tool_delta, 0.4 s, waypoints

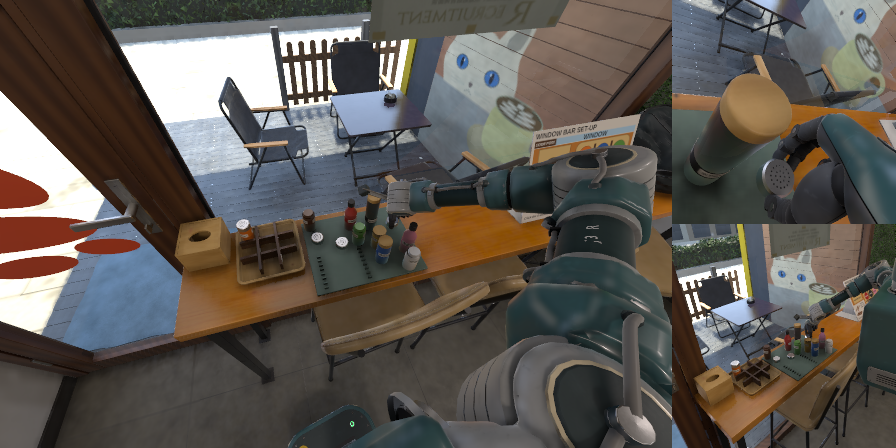R 182 612 525, -1 100 -1, 41 1 91, 31, tips 14 25 124, 25 72 125, 6 70 125, -10 41 61, -21 40 55. Base. Head -25 50. Camera 1611, 0 77 64, 100 0 0

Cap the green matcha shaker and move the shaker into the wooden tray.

R511487402500500489485t503524493i497486496m500488496r500501496l500500497 B500500500
